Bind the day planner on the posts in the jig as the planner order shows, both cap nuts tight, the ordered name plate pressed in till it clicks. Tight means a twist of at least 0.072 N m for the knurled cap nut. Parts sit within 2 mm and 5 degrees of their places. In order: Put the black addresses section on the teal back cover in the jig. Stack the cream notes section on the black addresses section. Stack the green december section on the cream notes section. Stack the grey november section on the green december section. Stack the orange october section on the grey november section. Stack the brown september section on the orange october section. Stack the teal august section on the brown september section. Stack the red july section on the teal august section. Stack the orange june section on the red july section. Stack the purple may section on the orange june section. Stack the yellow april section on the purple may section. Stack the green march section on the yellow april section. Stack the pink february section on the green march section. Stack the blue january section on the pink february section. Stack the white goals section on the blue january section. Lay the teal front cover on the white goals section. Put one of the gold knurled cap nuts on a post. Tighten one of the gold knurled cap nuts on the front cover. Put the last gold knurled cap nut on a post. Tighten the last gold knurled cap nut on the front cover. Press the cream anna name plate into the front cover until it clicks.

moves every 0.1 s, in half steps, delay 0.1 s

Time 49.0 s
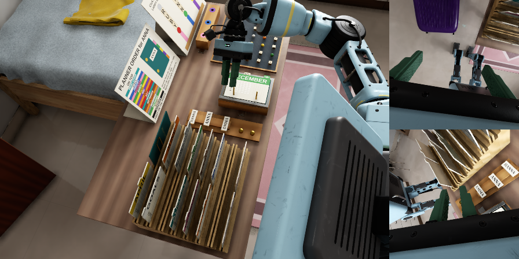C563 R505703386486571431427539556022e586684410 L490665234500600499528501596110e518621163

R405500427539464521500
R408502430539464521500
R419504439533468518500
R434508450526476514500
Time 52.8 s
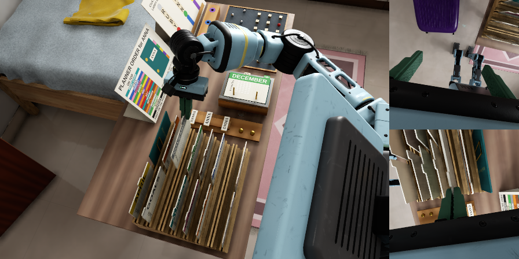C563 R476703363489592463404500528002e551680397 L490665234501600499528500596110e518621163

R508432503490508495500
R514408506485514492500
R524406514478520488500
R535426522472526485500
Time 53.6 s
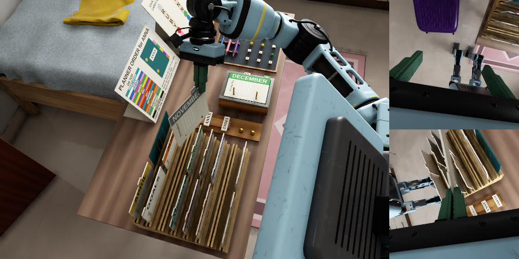C563 R489684372489576437420531552002e560677402 L490665234501600499528500596110e518621163

R577566556456540476500
R576566558457540477500
R576564561457540477500
R574564562457540477500
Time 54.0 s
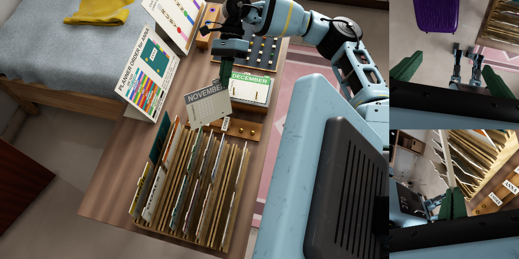C563 R506697384478556420445561557002e587685410 L490665234501600500528500596110e518621163

R574566562457540477500
R574564562457540477500
R577558565457540477500
R580550571458538476500
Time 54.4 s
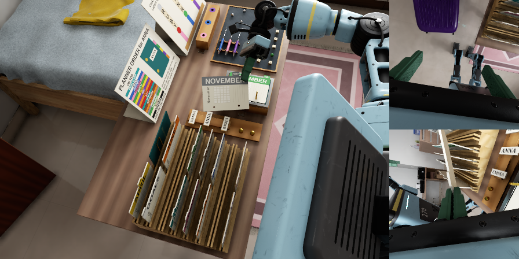C563 R522711397461534415474585546002e609683409 L490665234501600500528500596110e518621163

R581540572458538476500
R578532569461536479500
R562530554469528485500
R543532537479518489500
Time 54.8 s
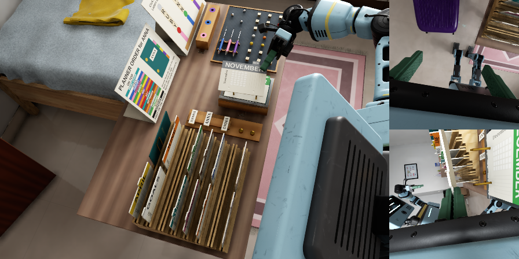C563 R539719412442518421499597522002e619677407 L490665234501600499528500596110e518621163

R522528518489510494500
R508520506
R500510500
hold
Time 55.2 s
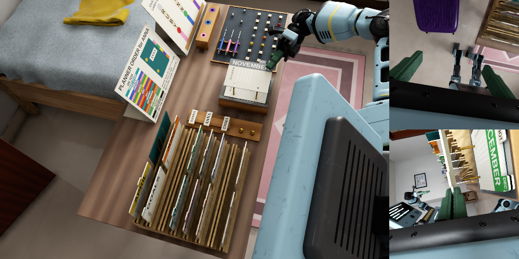C563 R543724416437514424504599515002e619677407 L490665234501600499528500596110e518621163

hold
hold
R500504500
R500510500
R500516500
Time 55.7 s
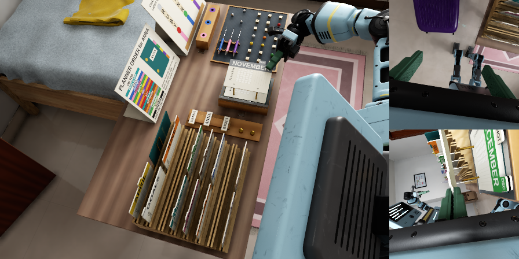C563 R543725416437515423504599515002e619678407 L490665234501600499528500596110e518621163

R499520501499502501500
R500520500
R500518500
R500514500
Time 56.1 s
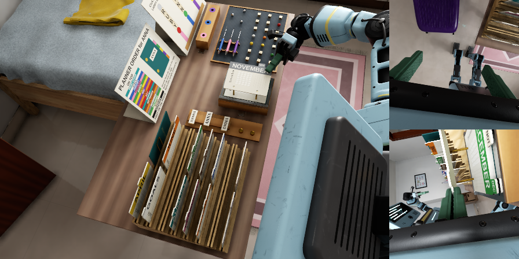C563 R543729416437514424504599515002e618680408 L490665234501600499528500596110e518621163

R499514499
R499510499
R500508500
hold
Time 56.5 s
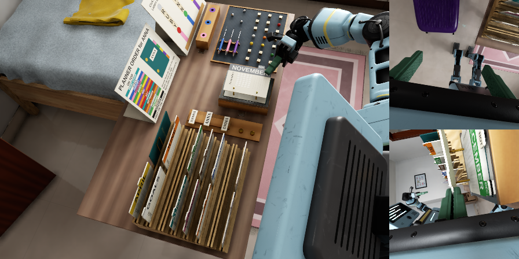C563 R543731416437513424503599515002e617681408 L490665234501600499528500596110e518621163

hold
hold
R500506500
R500516500
R500526500
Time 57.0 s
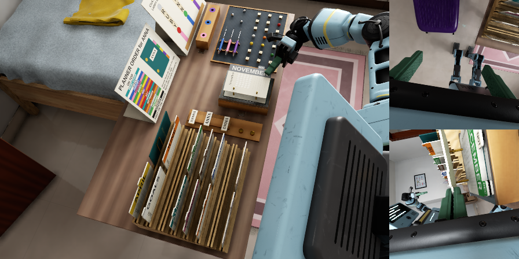C563 R543732416437514424504599515002e616682408 L490665234501600499528500596110e518621163

R500532500
R500530500
R499520499501500499511
R499508499503500497500
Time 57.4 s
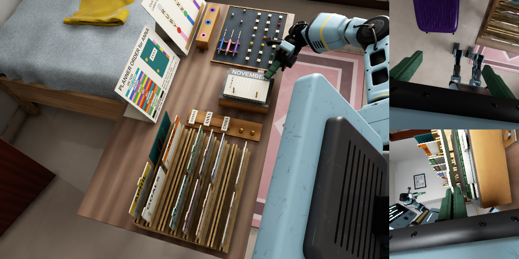C563 R543738416437513424504599515002e614685408 L490665234501600499528500596110e518621163

R500500500506500497500
R500498500
R500498500
hold
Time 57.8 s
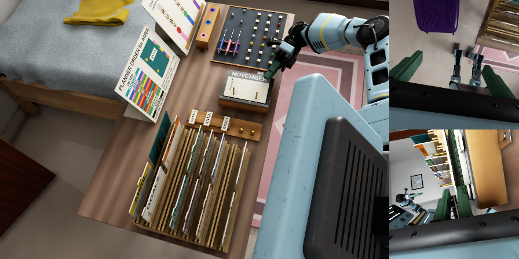C563 R543739416437517424505598517013e614685408 L490665234501600499528500596110e518621163

hold
R507500507
R516500518
R527498532
R535494541503498500500
